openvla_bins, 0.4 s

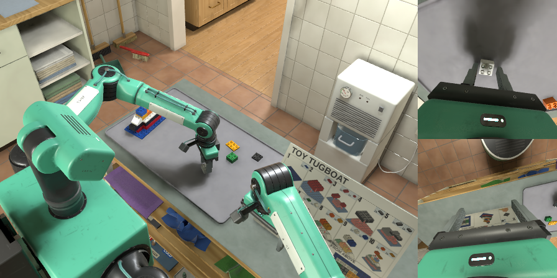R 137 238 1026, -1 69 72, -69 -52 50, 110. L -10 95 1470, -2 69 72, -36 -67 64, 44. Base. Camera 1158, 1 -69 -72

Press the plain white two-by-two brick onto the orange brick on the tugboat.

128 128 128 128 128 128 255 128 132 132 128 129 127 101 128 128 128
